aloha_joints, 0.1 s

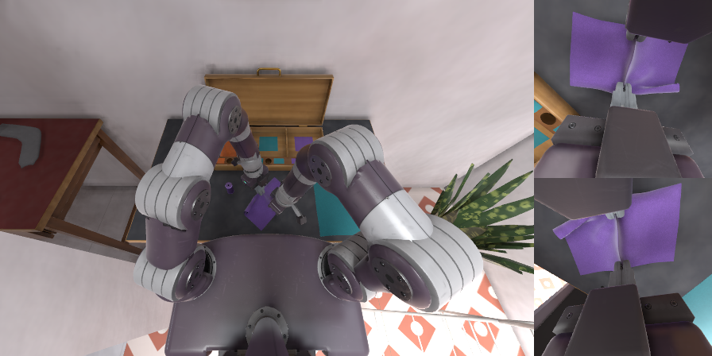R joints -28 -5 76 97 75 4 -93, 304 -40 841, 14 16 -98, 73 -69 -1, 3. L joints -20 39 23 101 28 25 -140, 374 26 841, -15 -15 -98, -71 70 0, 2. Torso joints 717. Base. Head 0 60. Camera 10 0 1576, 50 0 -87, 0 -100 0
[-0.356, 0.681, 0.393, 1.770, 0.484, 0.431, -2.448, 0.02, -0.493, -0.087, 1.325, 1.684, 1.315, 0.075, -1.626, 0.03, 0.717, 0.000, 0.000, 0.000, -0.001, 1.046]

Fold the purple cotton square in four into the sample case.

[-0.363, 0.596, 0.350, 1.823, 0.402, 0.499, -2.353, 0.05, -0.504, -0.031, 1.042, 1.909, 1.269, 0.063, -1.570, 0.06, 0.717, 0.000, 0.000, 0.000, -0.002, 1.044]
